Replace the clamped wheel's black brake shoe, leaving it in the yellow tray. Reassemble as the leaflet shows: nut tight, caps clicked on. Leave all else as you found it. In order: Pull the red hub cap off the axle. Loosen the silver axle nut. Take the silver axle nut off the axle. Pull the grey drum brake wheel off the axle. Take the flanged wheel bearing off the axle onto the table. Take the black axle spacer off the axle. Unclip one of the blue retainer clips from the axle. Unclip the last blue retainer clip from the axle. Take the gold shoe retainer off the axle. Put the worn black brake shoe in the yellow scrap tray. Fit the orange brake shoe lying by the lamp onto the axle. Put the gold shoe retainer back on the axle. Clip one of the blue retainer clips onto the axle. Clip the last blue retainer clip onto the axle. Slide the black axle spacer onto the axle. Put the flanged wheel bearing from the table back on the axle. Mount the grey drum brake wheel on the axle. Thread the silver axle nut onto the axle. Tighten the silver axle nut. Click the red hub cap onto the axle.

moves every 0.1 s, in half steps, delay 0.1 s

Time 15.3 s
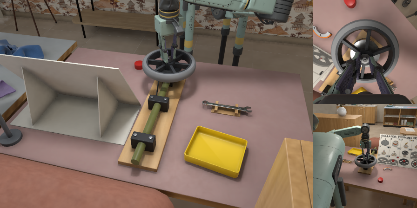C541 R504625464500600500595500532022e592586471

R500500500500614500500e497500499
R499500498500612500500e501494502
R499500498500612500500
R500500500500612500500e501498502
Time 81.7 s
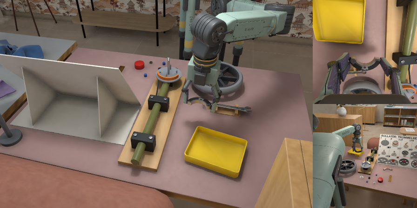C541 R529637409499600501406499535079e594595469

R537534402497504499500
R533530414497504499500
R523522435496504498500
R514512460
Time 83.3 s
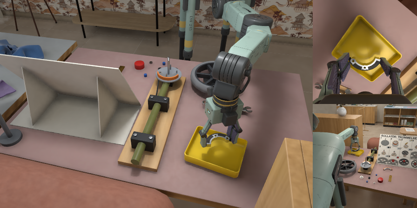C541 R539648384500600499407500464079e577603464

R500506500500404500500
R500506500500402500500
R500504500500402500500
R500504500500402500500
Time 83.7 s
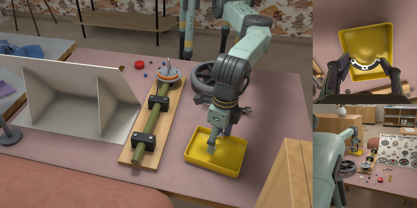C541 R538649384500600500453500412079e577603464

R500504500500404500500
R498504501500402500500
R498506501500404500500
R500506500500404500500
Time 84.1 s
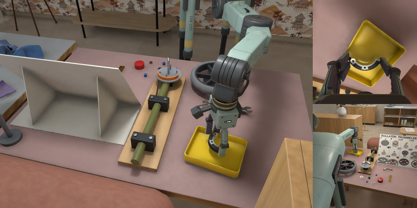C541 R538650384500600500532500405079e577603464

R502508499500404500500
R500512500498408501500
R500518500498422501500e512518500
R501524502501454502500
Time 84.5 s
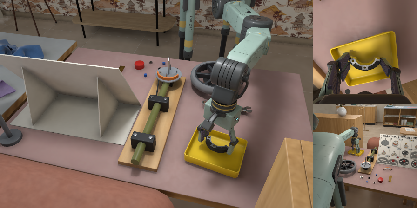C541 R538652384500600500581500441079e578604464

R500526500
R500518500500498500500
R500508500499498498514
hold
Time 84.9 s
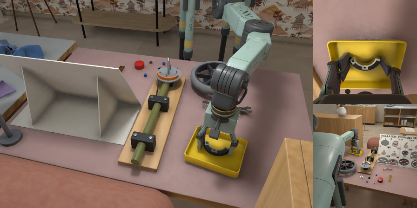C541 R538657384500600500591500459079e579608464

R500500500500500500500
hold
hold
hold
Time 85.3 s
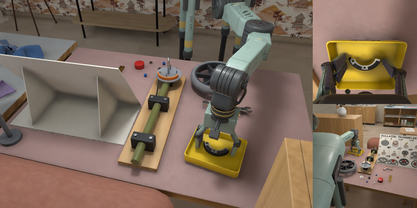C541 R538657384500600500591500460093e579608464

R500472500
R498442501
R493412507500496500500
R485398514500492500500
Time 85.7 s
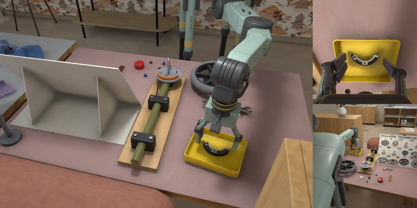C541 R538649384500600500592500460093e578605464

R471398526500490500500
R457404540500492500500
R444416550500492500500
R439428556502490499500
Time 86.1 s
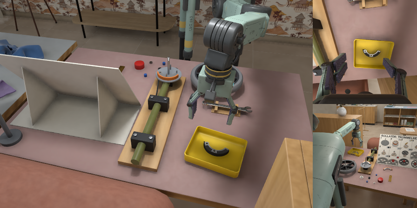C541 R529626392500600499594500467093e574592467

R431442563502490499500
R423448569502492499500
R424460570501492502500
R419468574501490502500
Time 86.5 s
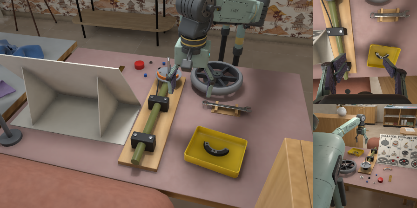C541 R514614407500600499596500473093e571586468

R421480573503490501500
R414486577503492501500
R417494575500492500500
R417500578500490500500
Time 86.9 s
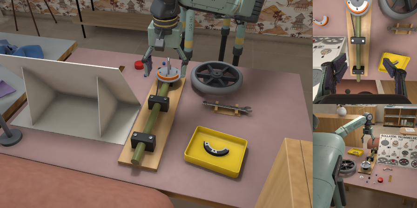C541 R496611423500600499598500480093e566584469

R418506577501490502500
R417514575503492501500
R416524576503492501500
R420532571500490500505e453518502
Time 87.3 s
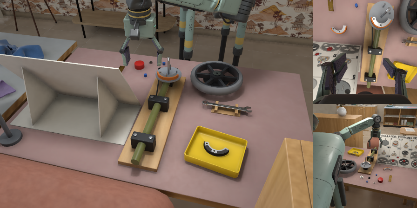C541 R481613437500600500599500486093e559584470

R422540572501490502500
R426548567501492502500
R430562564501492502500
R439572556500492500500
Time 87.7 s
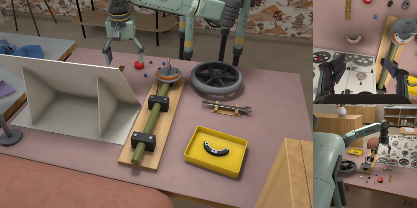C541 R464622452500600500600500493098e549588471

R451586546500492500500
R459594536501490502500
R475586521501492502500
R488572510501494502500
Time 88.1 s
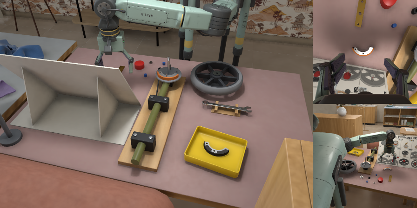C541 R454643461500600500600500500098e542598470

R497546502
R502524499
hold
R500502500
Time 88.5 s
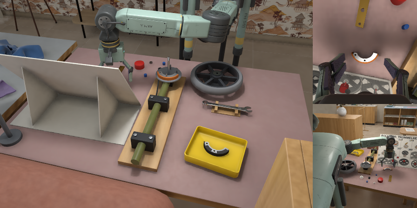C541 R454650461500600500600500501098e543601469

hold
hold
R499520503
R499538506
R500540504
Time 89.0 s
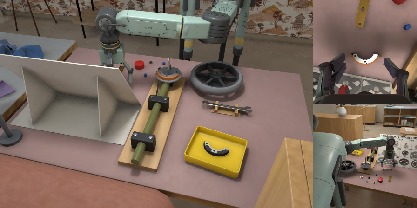C541 R453654462500600500600500501098e543603469

R501530502
R500516500
R500508500
hold
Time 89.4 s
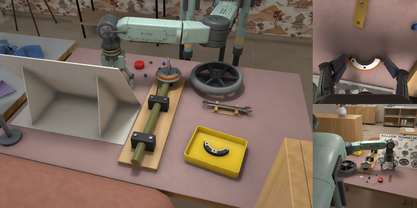C541 R453658462500600500600500501098e543605468

hold
R500500500500500500460
R500500500500500500460
R500500500500500500460
R500500500500500500460
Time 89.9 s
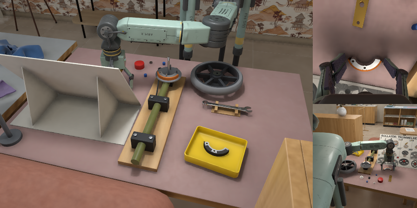C541 R453658462500600500600500501090e544605468

R500500500500500500460
R500500500500500500490
R500500500500500500490
R500500500500500500490
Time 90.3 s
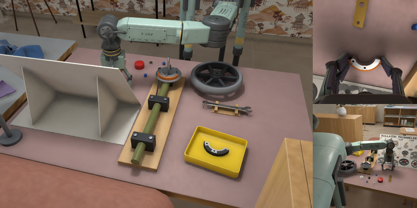C541 R453658462500600500600500501083e543605468

hold
hold
hold
hold
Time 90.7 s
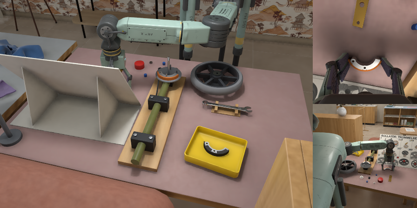C541 R453658462500600500600500501082e543605468

R503480501500524500500
R508460502500552500500
R521448503500574500500
R534450504500588500500e529490493
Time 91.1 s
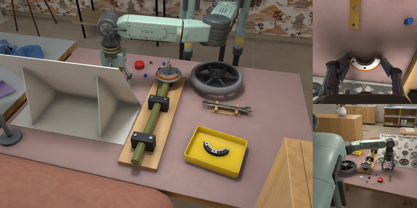C541 R455653463500600500597500477082e545602468

R543454503500596500500
R547460506499596498500
R549464506499594498500e546464497
R552468507500596500500e553466497
